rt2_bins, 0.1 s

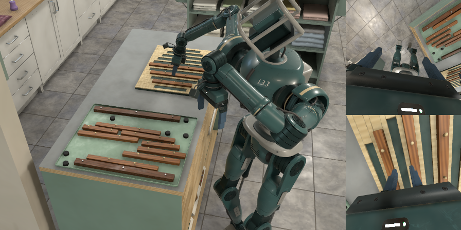R 82 -679 71, 15 -14 -98, -68 -73 1, 32. L 398 123 447, 0 0 -100, 0 -100 0, 110. Base. Camera 1015 972 1297, -38 -68 -63, -87 49 -1

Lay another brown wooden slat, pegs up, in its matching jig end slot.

0 139 143 129 128 128 128 180 128 128 128 128 128 128 0 128 128 128
